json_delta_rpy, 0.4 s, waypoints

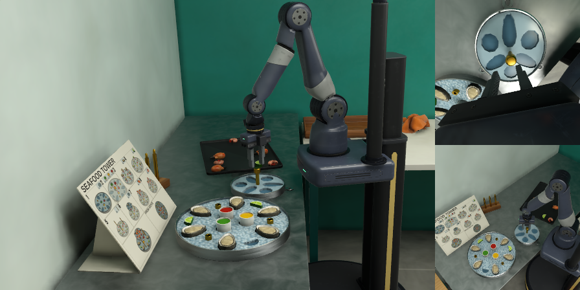R 348 45 119, 0 1 -100, -86 -51 0, 38. Base. Camera 588 1719 761, -6 -95 -32, -99 8 -7

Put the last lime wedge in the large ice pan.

{"arm": {"position": {"x": -24.8, "y": -147.9, "z": -17.8}, "rotation": {"roll": -0.6, "pitch": -0.1, "yaw": -15.8}}, "base": {"forward": 0.1, "left": 0.0, "turn_left": 0.0}}
